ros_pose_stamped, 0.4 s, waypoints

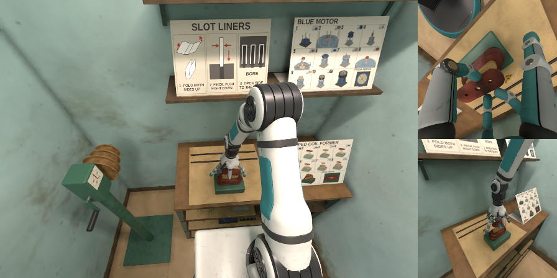R 521 36 976, 0 0 -100, 100 -9 0, 34, tips 0 -31 134, 96 -31 142, 11 18 132, -13 18 131, -89 -29 145. Base. Camera 22 182 1805, 67 -5 -74, -7 -100 0
pose: {position: {x: 0.5208, y: 0.0358, z: 0.9763}, orientation: {x: 0.739, y: 0.674, z: 0.001, w: 0.000}}
gripper: {position: 0.0340}
thumb: {thumb_x: 0.0000, thumb_y: -0.0312, thumb_z: 0.1339}
index: {index_x: 0.0962, index_y: -0.0314, index_z: 0.1423}
middle: {middle_x: 0.0115, middle_y: 0.0179, middle_z: 0.1321}
ring: {ring_x: -0.0128, ring_y: 0.0185, ring_z: 0.1314}
little: {little_x: -0.0890, little_y: -0.0292, little_z: 0.1450}
base: {forward: 0.0000, left: 0.0000, turn_left: 0.000}

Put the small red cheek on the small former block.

pose: {position: {x: 0.5204, y: 0.0371, z: 0.9755}, orientation: {x: 0.731, y: 0.682, z: -0.020, w: -0.003}}
gripper: {position: 0.0195}
thumb: {thumb_x: 0.0000, thumb_y: -0.0199, thumb_z: 0.1274}
index: {index_x: 0.0959, index_y: -0.0312, index_z: 0.1425}
middle: {middle_x: 0.0125, middle_y: 0.0061, middle_z: 0.1272}
ring: {ring_x: -0.0145, ring_y: 0.0117, ring_z: 0.1293}
little: {little_x: -0.0891, little_y: -0.0293, little_z: 0.1449}
base: {forward: 0.0001, left: 0.0000, turn_left: 0.000}
